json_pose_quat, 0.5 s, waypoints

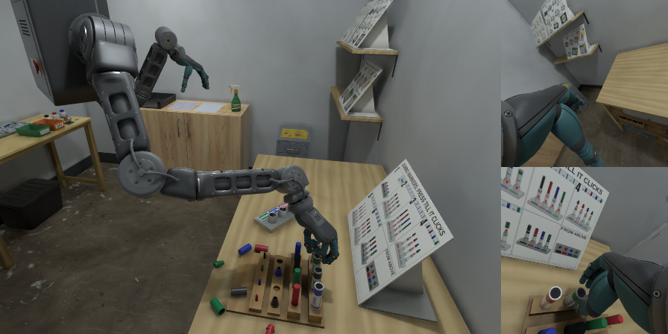R 347 -702 116, 0 1 -100, 16 -99 -1, 33, tips 15 23 124, 24 71 126, 7 71 125, -10 40 66. L 454 70 421, 0 0 -100, -100 0 0, 96, tips 15 12 123, 21 -106 124, 4 -106 125, -13 -107 122. Camera -189 -1026 669, 59 67 -44, 76 -65 2
{"right": {"position": [0.347, -0.702, 0.116], "rotation": [0.004, -0.997, -0.078, 0.002], "gripper": 0.033, "thumb": [0.015, 0.023, 0.124], "index": [0.024, 0.071, 0.126], "middle": [0.007, 0.071, 0.125], "ring": [-0.010, 0.040, 0.066]}, "left": {"position": [0.454, 0.070, 0.421], "rotation": [0.000, 0.707, -0.707, 0.000], "gripper": 0.096, "thumb": [0.015, 0.012, 0.123], "index": [0.021, -0.106, 0.124], "middle": [0.004, -0.106, 0.125], "ring": [-0.013, -0.107, 0.122]}}

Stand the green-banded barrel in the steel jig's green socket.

{"right": {"position": [0.348, -0.702, 0.102], "index": [0.023, 0.071, 0.125], "middle": [0.007, 0.070, 0.125]}}
